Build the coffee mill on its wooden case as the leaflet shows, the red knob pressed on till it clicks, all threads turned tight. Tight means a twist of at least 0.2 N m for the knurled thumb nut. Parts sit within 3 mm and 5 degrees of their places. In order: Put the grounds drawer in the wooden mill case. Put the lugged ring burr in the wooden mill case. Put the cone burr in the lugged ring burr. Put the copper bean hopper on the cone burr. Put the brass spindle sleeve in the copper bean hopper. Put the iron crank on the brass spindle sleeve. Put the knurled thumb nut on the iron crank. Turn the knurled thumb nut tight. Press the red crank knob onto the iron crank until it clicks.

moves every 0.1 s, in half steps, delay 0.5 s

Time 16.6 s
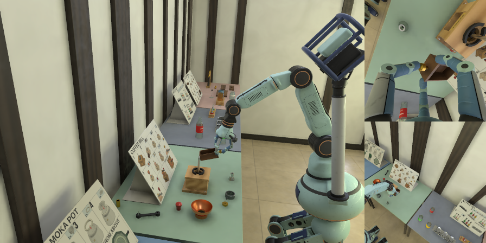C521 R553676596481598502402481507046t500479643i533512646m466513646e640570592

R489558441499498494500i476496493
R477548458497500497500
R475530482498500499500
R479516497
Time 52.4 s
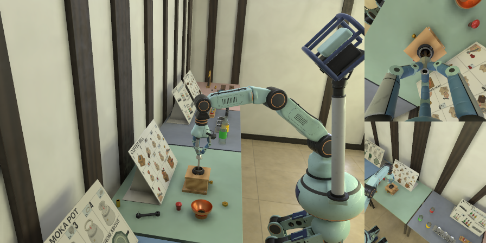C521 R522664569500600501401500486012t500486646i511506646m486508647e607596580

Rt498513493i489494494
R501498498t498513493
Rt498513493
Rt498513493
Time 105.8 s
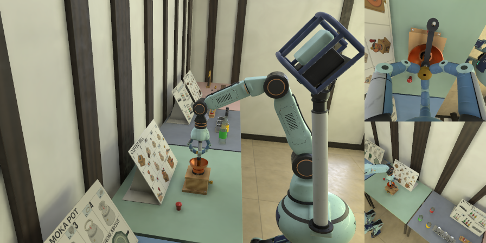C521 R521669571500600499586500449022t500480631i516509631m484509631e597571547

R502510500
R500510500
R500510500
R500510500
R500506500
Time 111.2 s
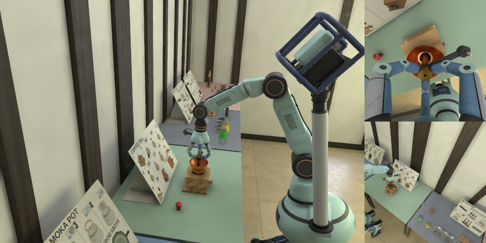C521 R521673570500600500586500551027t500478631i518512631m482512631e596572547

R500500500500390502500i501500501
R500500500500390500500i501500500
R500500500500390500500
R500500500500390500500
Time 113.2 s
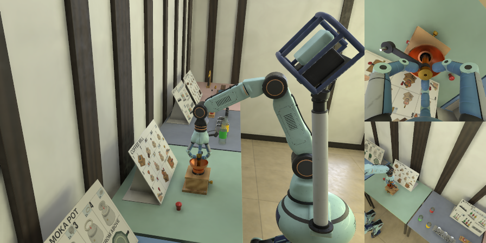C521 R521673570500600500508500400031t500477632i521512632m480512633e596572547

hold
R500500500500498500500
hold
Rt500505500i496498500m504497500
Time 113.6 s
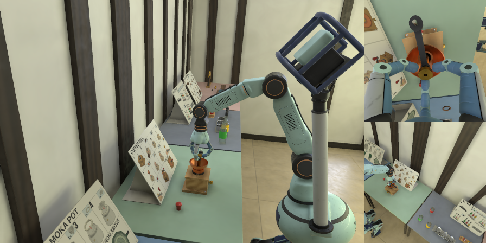C521 R521673570500600499578500438031t500477632i521512632m480512633e595572547

R500500500500502500500
R500500500500504500500i496498500m505497500
R500500500500506500500t500499501i500499500m501500500
R500500500500506500500t500505496i491495494m509495493
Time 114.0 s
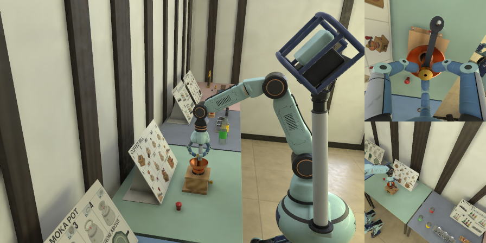C521 R521673570500600499589500454031t500477632i521512632m480512633e596572547

R500500500500508500500t500512492i483490487m518490486
R500500500500516500500t500517488i477487481m523487480
R500498500500548500500t500515490m521487482
R500498500500584500500i479489483
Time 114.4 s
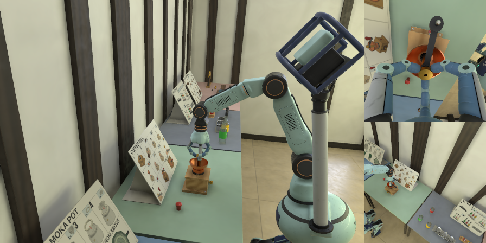C521 R521672570500600499588500452024t500480632i518510633m483510633e596572547

R500498500500600498500t500513491i480490485m518488485
R500496500500602498500t500515490i479489483m520487483
R500498500500604500500
R502498500500604500500
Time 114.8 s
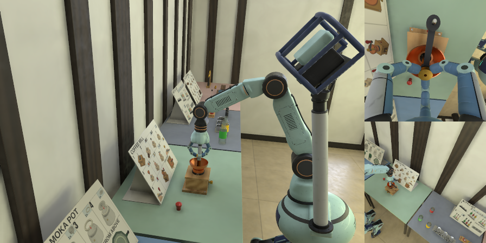C521 R521673570500600499581500442020t500482631i517508631m485509631e596572547

R502496500500604498500
R500498500500604498500
R502498500500604500500
R502496500498604500500
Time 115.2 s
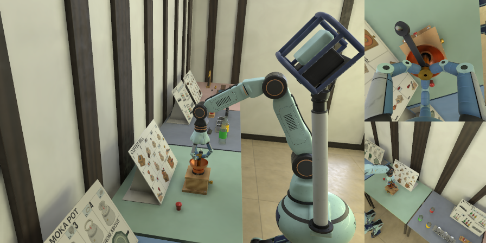C521 R521673570500600500521500402020t500482631i516508631m485509631e596572547

R502498500498604500500
R502498500500604498500
R502496500500602498500
R500496500500604500500
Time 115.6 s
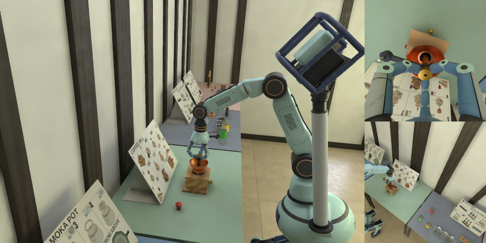C521 R521673570500600500446500416020t500482631i516508631m485509631e596572547

R501498498500606500500
R501498498498604500500
R500496500498602500500
R502496500500604500500
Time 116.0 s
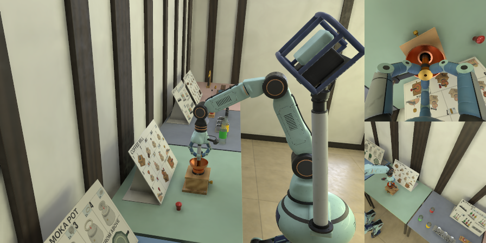C521 R521673570500600499402500478020t500482631i516509631m485509631e596572547

R502498500500604498500
R500496498500604498500
R500496498500604500500i478490483
R502496500500604500500
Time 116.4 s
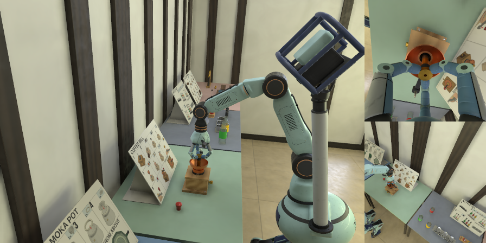C521 R521673570499600499416500554020t500482631i516509631m485509631e596572547

R502496500500606500500
R500498500500606500500
R502496500500604500500
R502496500500604500500
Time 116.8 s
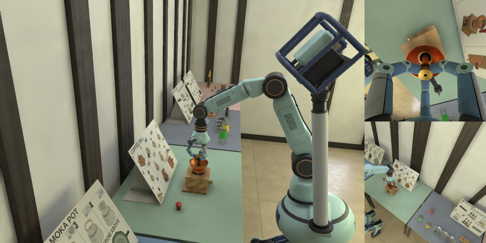C521 R521673570500600499477500597020t500482631i516509631m485509631e596572547

R502498500500604500500
R502496500500604498500
R502496500500604498500
R502496500500596500500
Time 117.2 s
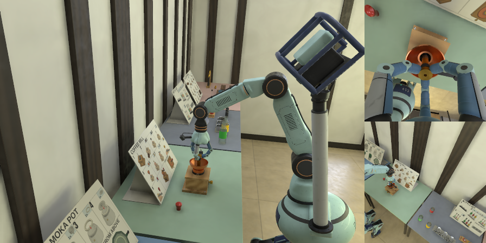C521 R521673570499600500544501590020t500482631i516509631m485509631e596572547

R502496500500560500500
R502496500500522500500
hold
hold
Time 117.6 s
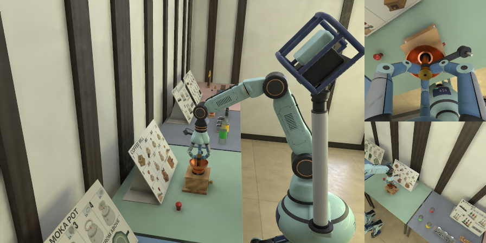C521 R521673570500600499597500523020t500482631i516509631m485508631e596572547

R502496500500496500500t500508495i488494493m511493493
R502496500500490500500t500501500i499500500m501500500
R502496500500484500500t500498500i501501500m499501500
R502498500500474500500t500496499i503502499m497502499
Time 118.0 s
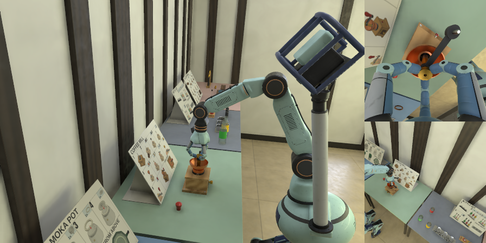C521 R521673570500600500599500486020t500482631i516509631m484508631e596572547

R502500500500440500500t500497499
R500500500500408500500
R500500500500394500500
R500500500500390502500i501500501m499501501
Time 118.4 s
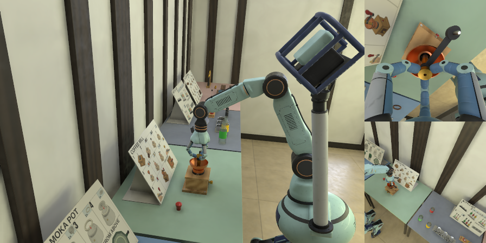C521 R521672570500600500600500493024t500480632i517510633m483509633e596572547

R500500500500390502500t500499501
R500500500500390500500i501501501m499501501
R500500500500388500500
R500500500500388500500m499501500
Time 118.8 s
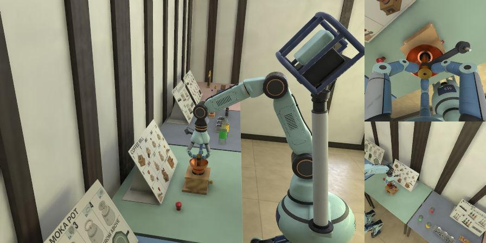C521 R521672570500600500586500551029t500477631i519511631m481510632e596572547

R500500500500390500500
R500500500500390502500
R500500500500390502500
R500500500500390500500i501500500
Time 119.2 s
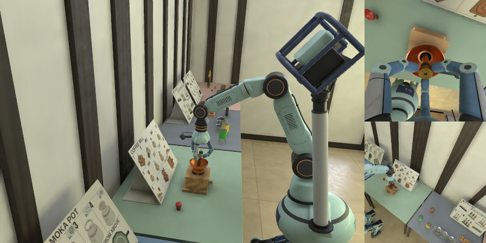C521 R521672570500600500531500595031t500476632i520512632m480511632e596572547

R500500500500390500500
R500500500500390500500
R500500500500390500500
R500500500500388500500
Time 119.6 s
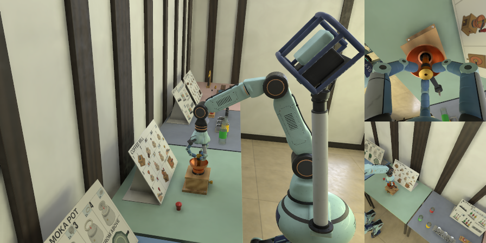C521 R521672570499600500450500587032t500476632i520512632m479512632e596571547

R500500500500390500500
R500500500500390500500
R500500500500390502500
R500500500500390502500
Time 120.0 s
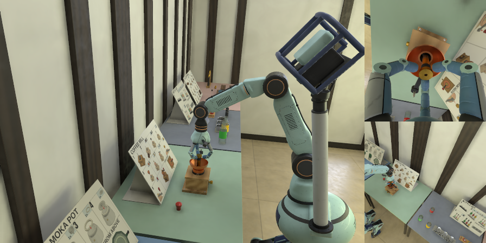C521 R521672570500600500401500512032t500476632i521512632m479512632e596571547

R500500500500390500500
R500500500500390500500
R500500500500390502500
R500500500500390502500
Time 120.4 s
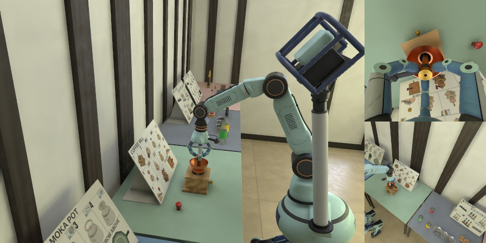C521 R521672570500600499418500443032t500476632i521512632m479512632e596572547

R500500500500388500500
R500500500502390500500
R500500500500390502500
R500500500500398502500
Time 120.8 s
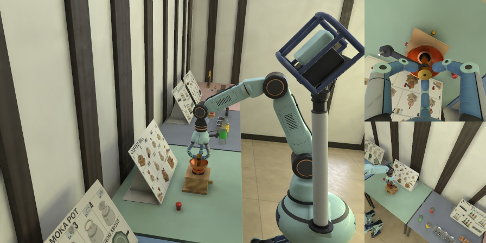C521 R521672570500600499497499400032t500476632i521512632m479512632e596571547

R500500500500436500500
R500500500500476500500
hold
R500500500
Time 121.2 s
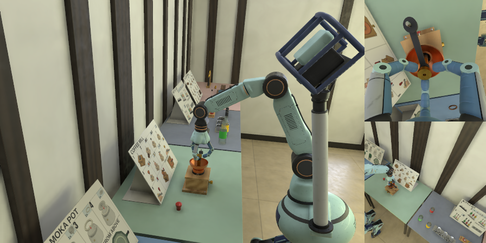C521 R521672570500600500565500424032t500476632i521512632m479512632e596572547

Rt500505500i496498500m504498500
R500500500500502500500
R500500500500504500500t500504500i496498500m504498500
R500500500500506500500t500498500i496498500m504498500
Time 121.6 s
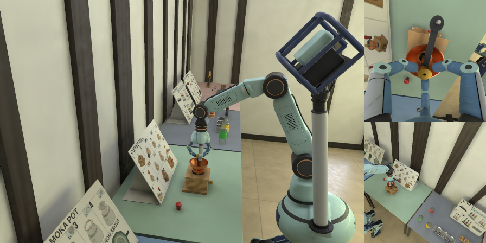C521 R521672570500600500589500454032t500476632i521512632m479512632e596572547

R500500500500506500500i498499500m500500499
R500500500500508500500t500507496i492495494m509495494
R500500500500516500500t500514492i483490487m517490487
R500500500500548500500t500518488i478487480m523487480
R500498500500584500500i479488482m522487482
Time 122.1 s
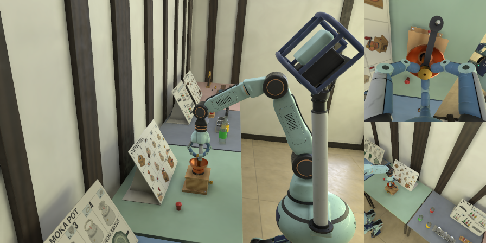C521 R521672570499600500588500452025t500479633i517510633m482510633e596572547

R500498500500600498500t500516490m520487483
R500498500500604498500i478490483
R500498502500604500500
R500498502500604500500
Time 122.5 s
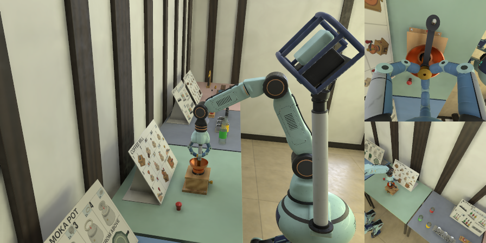C521 R521673570500600500582500442021t500481632i516508631m485509631e596572547

R500498502500604500500
R500498500500604498500
R502498500500604498500
R502498501500606500500
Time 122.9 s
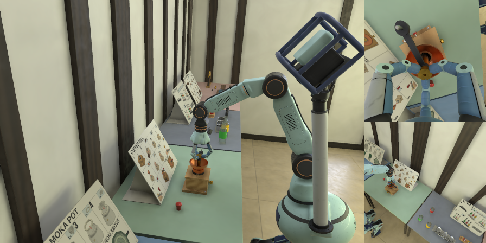C521 R521673570500600500521500402020t500481631i516508631m485510631e596572547

R502498500500604500500
R502498500498604500500
R502498500498604500500
R502498500500604500500
